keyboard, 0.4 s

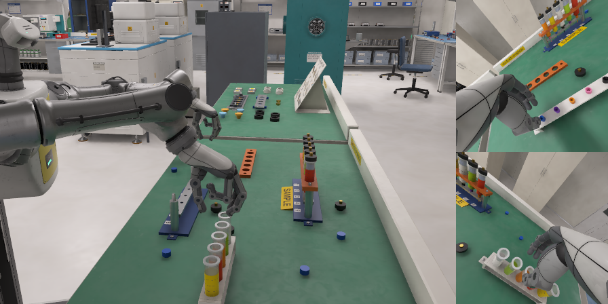R -24 395 790, 0 100 0, 99 0 -11, 41, tips 14 22 134, 26 79 135, 6 79 135, -11 44 71. L -84 474 1543, 0 100 0, -99 0 11, 23, tips 15 -31 134, 25 -71 135, 7 -70 135, -11 -44 71. Base. Camera 567, 0 33 94, 100 0 0

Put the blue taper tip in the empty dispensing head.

R> d4 f17 s23 e1 L> f15 w2 e1
